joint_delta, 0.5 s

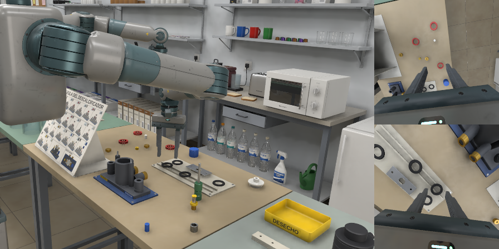R joints 78 14 -102 88 -101 75 38, 589 0 64, -1 0 -100, -63 78 0, 58. L joints 98 32 -103 71 -81 84 -53, 738 255 262, 0 0 -100, 100 -2 0, 62. Torso joints 857. Base. Camera -276 -1027 590, 66 70 -28, 74 -67 5

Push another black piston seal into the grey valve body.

R485495492488482486502500 L500500500499500500499500 B500500500
